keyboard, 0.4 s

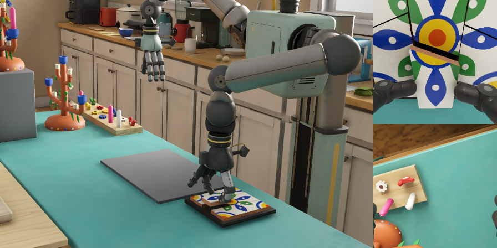R -123 355 1955, 0 100 0, 36 0 -93, 126, tips 0 -75 145, 23 74 147, 0 74 147, -23 74 147. L 95 556 1287, -1 100 0, 47 0 -88, 36, tips 0 28 130, 23 -100 132, 0 -25 131, -23 -97 134. Base. Camera 599, 1 27 96, 100 -3 0

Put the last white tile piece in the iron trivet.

L> d1 f10 s1 x15
